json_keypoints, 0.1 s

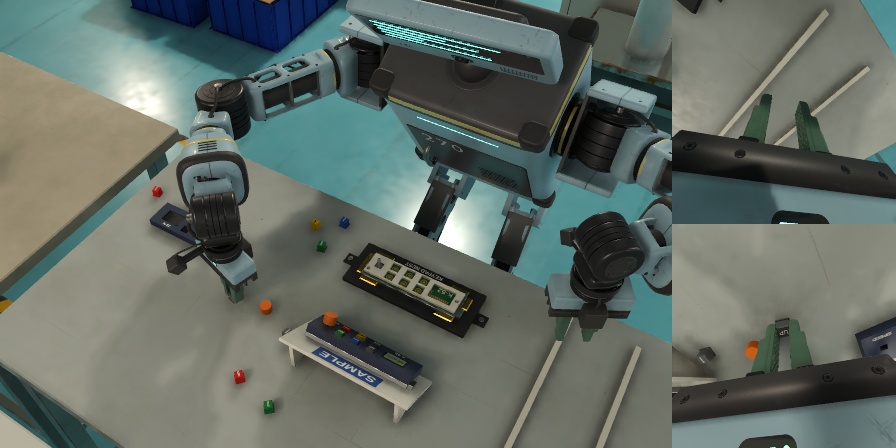R 621 -214 34, 0 0 -100, -27 -96 0, 13. L 453 339 128, -1 0 -100, -49 87 1, 30. Base. Camera 1125 365 1042, -55 -38 -75, -54 84 -3
{"right": {"points": [621.1, -213.4, 154.0, 625.7, -198.0, 33.9, 616.7, -229.9, 34.1]}, "left": {"points": [453.8, 338.5, 248.2, 440.6, 360.4, 128.3, 465.2, 316.9, 128.1]}, "base": [0.0, 0.0, 0.000]}

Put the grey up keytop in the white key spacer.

{"right": {"points": [603.5, -186.1, 169.1, 610.2, -174.2, 49.0, 596.6, -199.0, 49.1]}, "left": {"points": [453.6, 338.7, 248.4, 440.4, 360.6, 128.6, 465.0, 317.0, 128.3]}, "base": [-0.1, 0.0, 0.000]}
